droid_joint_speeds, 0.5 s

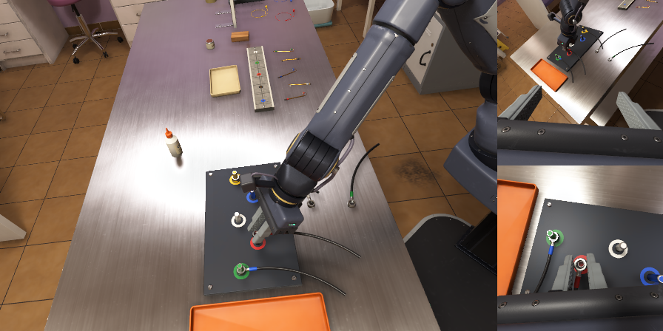R joints 11 40 -6 90 129 -18 45, 612 -378 59, 50 -18 -85, -35 -94 -1, 19. L joints -28 4 -9 115 38 40 74, 404 6 308, 28 -75 -60, -93 -6 -36, 110. Torso joints 533. Camera 764 -116 654, -33 -54 -78, -77 63 -11

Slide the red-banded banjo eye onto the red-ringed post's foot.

[0.00, 0.02, -0.01, -0.01, -0.01, 0.02, 0.01, 1.00, 0.00, 0.00, 0.00, 0.00, 0.00, 0.00, 0.00, 0.00, 0.000]
